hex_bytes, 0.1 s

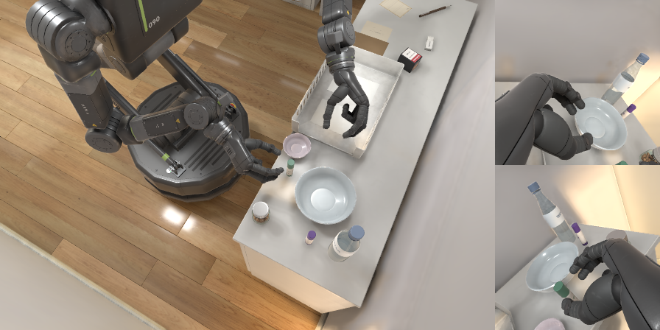R 35 803 375, 90 44 0, 0 0 -100, 36, tips 15 21 125, 24 72 126, 6 72 125, -10 40 66, -22 39 60. L 181 738 429, -45 53 -72, -85 0 52, 35, tips 15 -22 124, 24 -72 125, 6 -72 125, -10 -40 66, -21 -39 60. Camera 880, -4 91 42, 100 5 0

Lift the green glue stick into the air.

7F7803802800800800A18800800800800800800800800800800800800800800800800800800800800800A17800800800800800800800800800800800800800800800
